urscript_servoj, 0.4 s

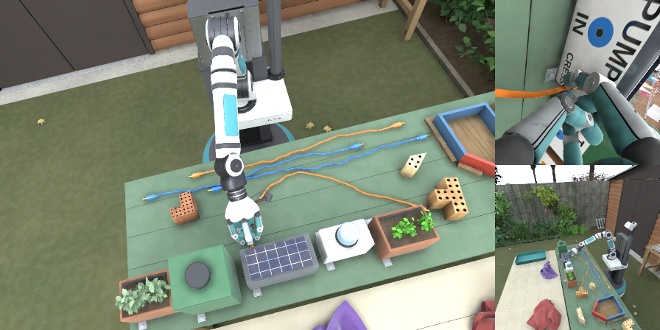R joints 9 12 108 49 15 -20, 730 -54 64, 78 7 -62, 55 -54 63, 33, tips 0 30 96, 1 -16 144, 16 22 108, -16 -4 144, 16 4 113. Torso joints 428. Base. Camera 986 -9 1028, -48 -1 -88, 16 98 -10
servoj([0.1519, 0.2018, 1.8801, 0.8531, 0.2559, -0.3546])
rq_move(202)
set_thumb([0.000, 0.030, 0.096])
set_index([0.001, -0.016, 0.144])
set_middle([0.016, 0.022, 0.108])
set_ring([-0.016, -0.004, 0.144])
set_little([0.016, 0.004, 0.113])
set_torso([0.428])
set_base([0.000, 0.000, 0.0000])

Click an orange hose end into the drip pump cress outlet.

servoj([0.1519, 0.2179, 1.8598, 0.8882, 0.2510, -0.3876])
rq_move(226)
set_thumb([0.000, 0.028, 0.100])
set_index([-0.003, 0.000, 0.141])
set_middle([0.016, 0.022, 0.109])
set_ring([0.003, -0.004, 0.138])
set_little([0.019, 0.006, 0.107])
